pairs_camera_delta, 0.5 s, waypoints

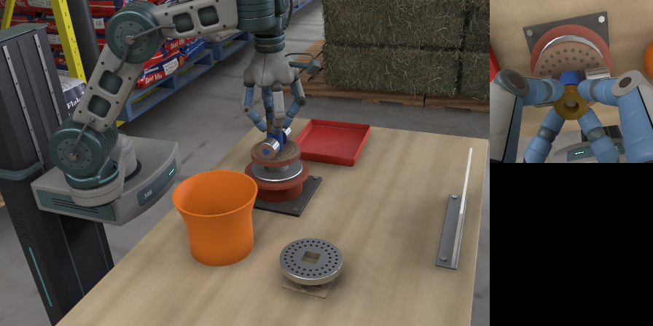R 61 -85 1034, 8 87 49, -98 15 -11, 25, tips 0 -23 156, 22 0 157, 0 22 157, -22 0 157. Base. Camera 605, -8 -87 -48

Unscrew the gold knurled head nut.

position x=+0 y=-2 z=-1 rotation rx=+0.1 ry=+0.5 rz=+0.3 grip=+5 thumb thumb_x=+0 thumb_y=-4 thumb_z=+0 index index_x=+4 index_y=+0 index_z=+0 middle middle_x=+0 middle_y=+4 middle_z=+0 ring ring_x=-4 ring_y=+0 ring_z=+0 | base forward=+0 left=+0 turn_left=+0.0
